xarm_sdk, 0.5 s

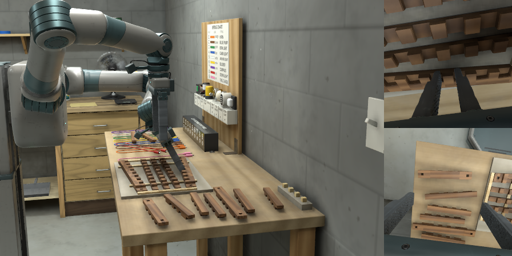R 429 -423 263, 0 0 -100, 0 100 0, 128. L 559 -33 38, 46 0 -89, -1 100 0, 26. Base. Camera 237 -1828 550, 20 96 -19, 98 -21 -1
right.set_servo_cartesian([428.8, -423.5, 263.2, 179.9, -0.1, -180.0])
right.set_gripper_position(850)
left.set_servo_cartesian([559.3, -32.6, 37.8, 180.0, 27.3, -179.7])
left.set_gripper_position(174)
base.move(0.0, 0.0, 0.0)

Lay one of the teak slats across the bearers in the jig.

right.set_servo_cartesian([428.7, -423.4, 263.2, 179.9, -0.1, -180.0])
left.set_servo_cartesian([553.6, -0.6, 73.8, 181.3, 26.2, -177.4])
left.set_gripper_position(200)
base.move(0.0, 0.1, 0.0)
